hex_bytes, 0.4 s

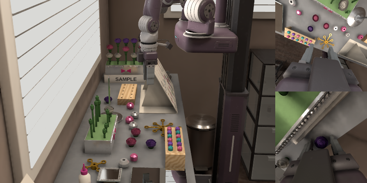R 16 719 2282, -11 98 -18, -84 1 54, 59. L 45 471 1392, 1 100 1, -20 0 98, 51. Base. Camera 741, 0 35 94, 100 0 0

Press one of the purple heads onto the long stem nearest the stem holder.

7FF801812809802801CC3800800800800800800749800800800
